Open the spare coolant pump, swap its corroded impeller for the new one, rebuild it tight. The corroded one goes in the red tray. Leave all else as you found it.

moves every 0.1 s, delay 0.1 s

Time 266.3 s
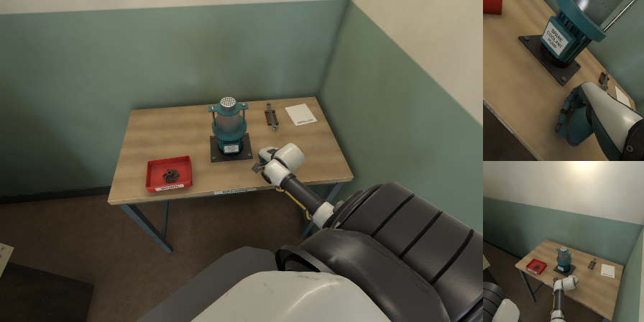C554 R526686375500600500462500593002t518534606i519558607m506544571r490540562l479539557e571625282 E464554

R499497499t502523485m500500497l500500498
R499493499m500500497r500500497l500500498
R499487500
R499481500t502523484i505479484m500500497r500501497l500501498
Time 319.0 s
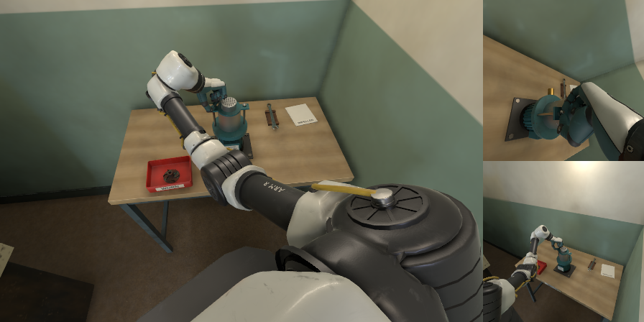C554 R481630399524597490539500592002t515534607i518557608m507545566r490542559l479541553e497603313 E464554

hold
Rt505522486i504483489m500500499r500500499
hold
Rt504518489i503485491l500500499
R497499502t501507496i501494497l500500499
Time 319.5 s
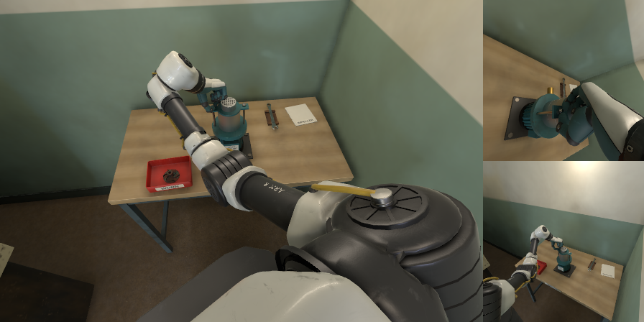C554 R481630399524597490539500592000t518536607i519556608m507544565r490542558l478541552e497604313 E464554

R496500502t500499500i500501500m500500501r500500501l500500501
R495501502t500496500i499503499l500500501
Rt501494501i499506500
Rt501494499i499508499m500499504r500500502l500500502
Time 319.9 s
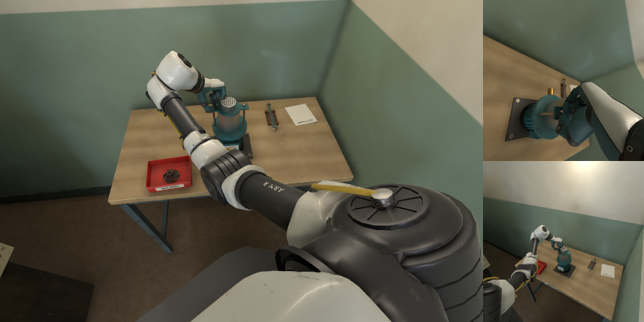C554 R480630400524597490539500592005t517531607i518559608m507544565r490542559l478541553e497603313 E464554

R500498499t501495499i499506500m500499506
Ri500503500m499500506l501498503
R501497498500499500500t500502500m499500505r499500502l501498503
R500498498500493500500i500499500l501499504
